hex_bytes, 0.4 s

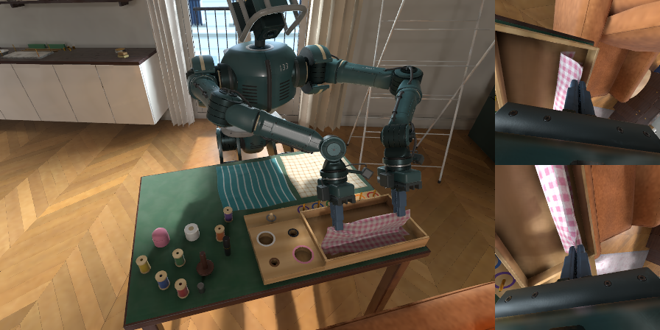R 225 578 488, 10 89 -45, 21 -46 -86, 2. L 404 573 527, 11 88 -46, 21 -47 -86, 2. Base. Camera 666, -2 61 80, 100 3 0

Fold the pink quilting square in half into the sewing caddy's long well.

8096C0853834801800F7B7FD6C684B83E806805F82800800800
